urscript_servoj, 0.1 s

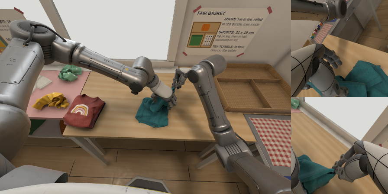R joints 31 13 -19 112 31 -95 21, 622 -80 985, -12 19 -97, 91 42 -3, 0, tips 19 53 131, 28 57 137, 5 43 129, -12 50 131. L joints 80 45 -95 118 77 -32 -16, 520 -15 953, 16 -1 -99, 26 97 3, 60, tips 12 -13 134, 25 -89 135, 7 -88 135, -12 -89 132. Torso joints 803. Base. Head 9 52. Camera 131 12 1495, 61 9 -79, 15 -99 0
servoj([0.5342, 0.2239, -0.3314, 1.9561, 0.5379, -1.6565, 0.3698]) # right
rq_move(255) # right
set_thumb([0.019, 0.053, 0.131]) # right
set_index([0.028, 0.057, 0.137]) # right
set_middle([0.005, 0.043, 0.129]) # right
set_ring([-0.012, 0.050, 0.131]) # right
servoj([1.3983, 0.7778, -1.6639, 2.0650, 1.3470, -0.5637, -0.2841]) # left
rq_move(108) # left
set_thumb([0.012, -0.013, 0.134]) # left
set_index([0.025, -0.089, 0.135]) # left
set_middle([0.007, -0.088, 0.135]) # left
set_ring([-0.012, -0.089, 0.132]) # left
set_torso([0.803])
set_base([0.000, 0.000, 0.0000])
set_head([0.1498, 0.9002])

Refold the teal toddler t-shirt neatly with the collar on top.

servoj([0.5538, 0.2218, -0.3136, 1.9294, 0.5827, -1.6852, 0.3745]) # right
rq_move(254) # right
set_thumb([0.023, 0.085, 0.111]) # right
set_index([0.017, 0.027, 0.121]) # right
set_middle([0.005, 0.041, 0.129]) # right
set_ring([-0.011, 0.051, 0.132]) # right
servoj([1.4508, 0.7264, -1.6974, 2.0509, 1.3648, -0.6350, -0.3455]) # left
set_ring([-0.012, -0.089, 0.131]) # left
set_base([0.000, 0.000, -0.0001])
